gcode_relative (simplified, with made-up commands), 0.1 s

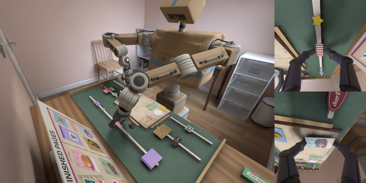R 293 -122 43, -5 42 -91, -99 -11 0, 73, tips 0 -46 146, 0 43 147. L 548 32 35, 0 -42 -91, 100 -1 0, 27, tips 0 22 146, 0 -22 147. Base. Camera 798 448 524, -58 -63 -52, -74 67 2

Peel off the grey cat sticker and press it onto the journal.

T1 G91 G1 X0.0 Y0.0 Z0.0 A0.0 B0.0 C0.0 S58.1
T2 G91 G1 X-0.6 Y0.4 Z0.0 A0.0 B0.0 C0.0 S27.6
